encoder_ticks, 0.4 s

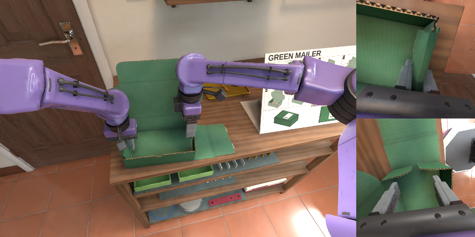R joints 114 31 71 97 -40 -98 1, 497 -92 110, 0 1 -100, -100 -1 0, 71. L joints 142 -5 16 102 4 -47 34, 493 124 23, 0 -1 -100, -1 100 -1, 19. Torso joints 644. Base. Head -7 48. Camera 128 -11 558, 66 -9 -74, -13 -99 0
3346,2401,2854,3155,1589,936,2055,71,3662,1986,2225,3206,2099,1516,2438,19,644,0,0,2048,1963,2595

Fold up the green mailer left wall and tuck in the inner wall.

3345,2401,2854,3156,1589,936,2055,71,3664,2001,2212,3215,2091,1518,2424,6,644,0,0,2048,1963,2595
